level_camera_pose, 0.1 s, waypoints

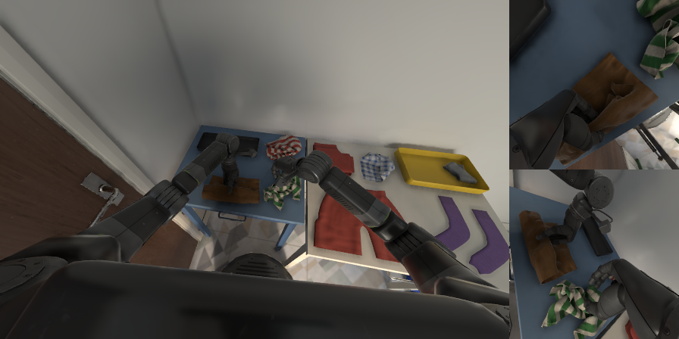R 102 574 358, 0 100 0, -50 0 87, 29, tips 15 25 124, 23 69 125, 6 69 125, -10 40 66, -21 39 60. L -103 674 362, -13 59 -80, -12 -81 -57, 9, tips 15 -24 124, 21 -49 125, 3 -48 126, -12 -52 122, -27 -83 111. Base. Head 5 55. Camera 1476, 0 82 57, 100 0 0
R525643339500600500450500587029t500500500i500500500m500500500r500500500l500500500 L474668340487559420488419443009t500500500i500500500m500500500r500500500l500500500 B500500500 E500500

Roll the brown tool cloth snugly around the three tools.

R525643340500600500449500586029m500501500r500500499 L474670340489568427486426434000t501488498i499503499m501504498l500493498 E500499
